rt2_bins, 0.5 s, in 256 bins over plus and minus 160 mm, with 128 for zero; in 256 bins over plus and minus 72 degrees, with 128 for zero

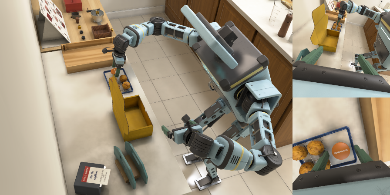R 585 -381 42, 17 -1 -99, -8 -100 0, 80. L 507 293 286, 1 -87 -50, -100 0 -1, 110. Base. Camera 962 981 1283, -28 -63 -72, -94 34 6

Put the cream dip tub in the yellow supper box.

0 130 128 121 128 128 127 141 128 128 128 128 128 128 0 128 128 128
